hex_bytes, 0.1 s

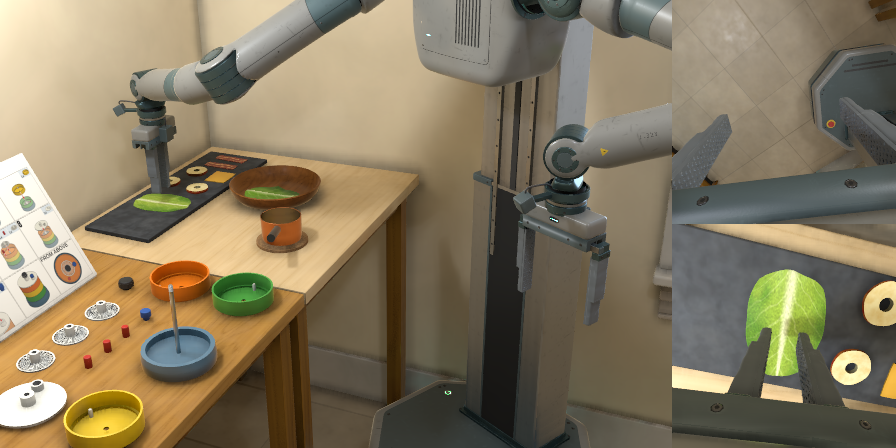R -464 815 2009, 0 100 0, 36 0 93, 30. L 343 724 1239, 0 100 0, -60 0 80, 128. Base. Camera 877, -1 42 91, 100 3 0

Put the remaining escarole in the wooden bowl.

7FB7FA8518147FE7ECC40800800800800800800000800800800
